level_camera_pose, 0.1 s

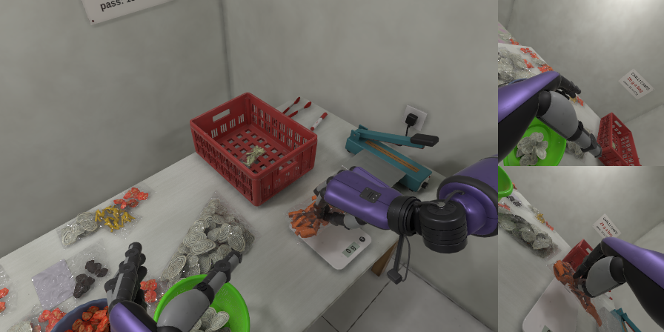R 185 787 579, -21 89 41, -70 -43 57, 0, tips 27 70 216, 37 88 219, 7 87 219, -22 88 213, -48 92 191. L -154 566 320, 18 29 94, 98 -12 -15, 168, tips 26 19 216, 37 -182 218, 7 -183 219, -22 -184 213, -49 -181 180. Camera 937, -3 71 71, 100 4 0
R546697395479589541430457557000t500500500i500500500m500500500r500500500l500500500 L461641330518529594598488485168t500500500i500500500m500500500r500500500l500500500

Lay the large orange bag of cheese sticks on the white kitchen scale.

R550707395480589541430458558000t502512496i499491497m500495497 L461641330517528594598489485168
